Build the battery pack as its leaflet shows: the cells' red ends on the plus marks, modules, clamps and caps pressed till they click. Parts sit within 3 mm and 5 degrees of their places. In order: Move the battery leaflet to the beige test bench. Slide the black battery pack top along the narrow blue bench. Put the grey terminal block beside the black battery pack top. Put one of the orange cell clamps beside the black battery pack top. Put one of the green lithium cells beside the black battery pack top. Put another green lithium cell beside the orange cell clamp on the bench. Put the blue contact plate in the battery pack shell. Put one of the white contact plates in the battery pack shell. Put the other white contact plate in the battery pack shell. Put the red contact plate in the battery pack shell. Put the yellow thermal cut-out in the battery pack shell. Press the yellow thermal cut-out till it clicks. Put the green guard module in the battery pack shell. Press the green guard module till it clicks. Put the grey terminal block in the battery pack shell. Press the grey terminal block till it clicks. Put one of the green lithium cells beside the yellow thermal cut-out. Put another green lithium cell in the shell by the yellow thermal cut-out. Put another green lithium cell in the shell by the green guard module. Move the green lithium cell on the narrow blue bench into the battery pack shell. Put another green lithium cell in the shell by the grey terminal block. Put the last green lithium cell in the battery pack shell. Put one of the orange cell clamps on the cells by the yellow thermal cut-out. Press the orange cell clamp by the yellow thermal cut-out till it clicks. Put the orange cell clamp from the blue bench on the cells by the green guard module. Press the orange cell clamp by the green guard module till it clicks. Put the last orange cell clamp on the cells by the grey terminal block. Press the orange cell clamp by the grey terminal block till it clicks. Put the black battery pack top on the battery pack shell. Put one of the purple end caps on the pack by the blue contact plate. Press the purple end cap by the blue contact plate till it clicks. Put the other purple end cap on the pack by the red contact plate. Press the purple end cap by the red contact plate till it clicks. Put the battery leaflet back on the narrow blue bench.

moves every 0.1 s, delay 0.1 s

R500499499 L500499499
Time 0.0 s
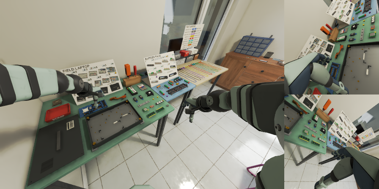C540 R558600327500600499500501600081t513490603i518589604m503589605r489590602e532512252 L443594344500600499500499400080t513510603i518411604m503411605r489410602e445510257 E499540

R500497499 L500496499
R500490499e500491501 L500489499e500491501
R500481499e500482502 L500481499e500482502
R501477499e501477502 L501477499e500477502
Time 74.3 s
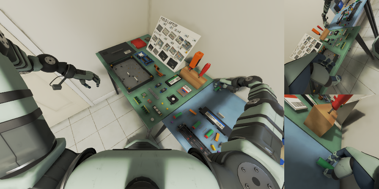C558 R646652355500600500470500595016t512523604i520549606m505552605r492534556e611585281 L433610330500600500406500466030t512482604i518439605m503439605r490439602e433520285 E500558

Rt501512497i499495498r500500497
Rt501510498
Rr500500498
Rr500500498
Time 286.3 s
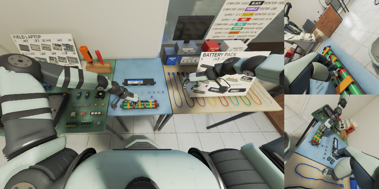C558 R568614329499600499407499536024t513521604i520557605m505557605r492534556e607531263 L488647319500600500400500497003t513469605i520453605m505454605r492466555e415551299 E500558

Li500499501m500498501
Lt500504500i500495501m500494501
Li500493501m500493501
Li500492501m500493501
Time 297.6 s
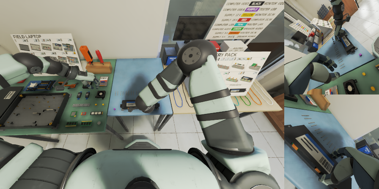C558 R501648321496600500498500600058t512504604i520574605m505575605r492536547e536543301 L432614331500600500406500467011t513473605i520448606m505449605r492466555e386542263 E500558

Rt500499500i500501500m500501500
R501500499t500495500i500505500m500505500
Rt500493500i500505500m500506500r500499504
Rt500496500i500503500m500504500r500499505
Rt500499500m500501500r500500505
Rm500499500r500499505
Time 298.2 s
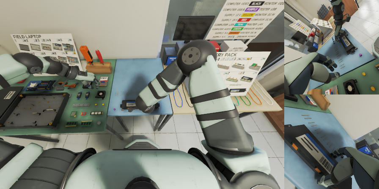C558 R501648321496600500498500600068t512499604i520579605m505580605r492535550e536544301 L432614331500600500406500467011t513473605i520448606m505449605r492466555e386542263 E500558

Rt500501500
Rr500499503
hold
hold
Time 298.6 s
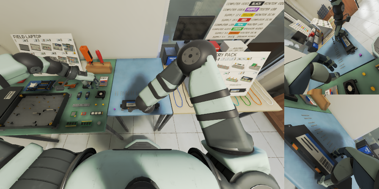C558 R501648321496600500498499600067t512500604i520579605m505579605r492534555e536544301 L432614331500600500406500467011t513473605i520448606m505449605r492466555e386542263 E500558

Lt500501500i500498500
Lt499509502i499489502m499506495
Lt499522502i497476502m499515480
Lt500531499i495470499m500513468
Lt501529497i496475496m501506469
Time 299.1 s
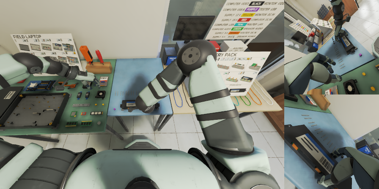C558 R501648321496600500498499600067t512500604i520579605m505579605r492534555e536544301 L432614331500600500406500467029t512487607i519430608m504460592r492466555e386542263 E500558

Li495486496m501500479
Lm500500489
hold
hold
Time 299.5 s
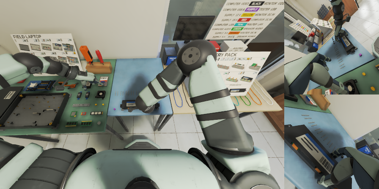C558 R501648321496600500498499600067t512500604i520579605m505579605r492534555e536544301 L432614331500600500406500467059t513510603i513412604m505463564r492466555e386542263 E500558

hold
hold
R501489499 L508507494500498500500t500494501i500502500
R501478499 L516516488500496500500t500491501i500505501
R504469499501498500500 L524526480500494500500t500488501i500507501
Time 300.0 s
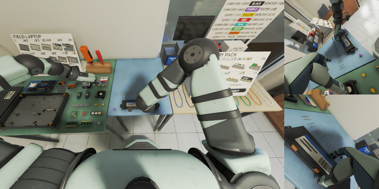C558 R501646321496600501498499600067t512500604i520579605m505579605r492534555e537542300 L434616330500600500406500465056t513507604i513414605m505464563r492466555e386543262 E500558

R510466499500495500500 L531533474501492500500t500489500i500507500
R526469502500487500500 L535538472501491500500t500489500i500507499
R543475505500479500500 L534537473500491500500t500489500
R552480506500475500500 L529533478500492500500t500489500i500505499
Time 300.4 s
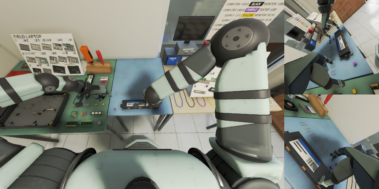C558 R509633322497600501485499599067t512500604i520579605m505579605r492534555e550532297 L447630320500600500411500454036t513493604i513426606m505464563r492466555e385548263 E500558

R553483506500474500500 L523527482500494501500t500489500i500507500
R553483506500473500500 L514522488500496500500t500491500i500510500
R555482506500471500500 L506517494t500492500i500511500
R557481507501469499500 L501511498501500500500t500498500i500511500
